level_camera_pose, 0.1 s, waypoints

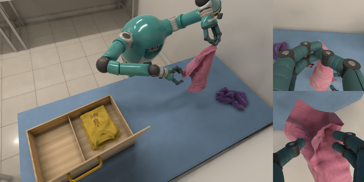R 341 790 685, 86 46 23, -9 -31 95, 48, tips 0 -32 145, 12 33 146, -12 33 146. L 443 517 686, 35 62 -70, -90 1 -44, 0, tips 0 0 141, 12 -2 143, -12 -4 144. Base. Camera 1030, 4 82 57, 100 -5 0
R585698421586546523491469595048t500500500i500500500m500500500 L611629421535562430410501456000t500500500i500500500m500500500 B500500500

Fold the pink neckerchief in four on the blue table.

R588699422585546524490470595040t500506499i500495499m500495499 L611629421534562429409501458000t500482488i500514492m500517490
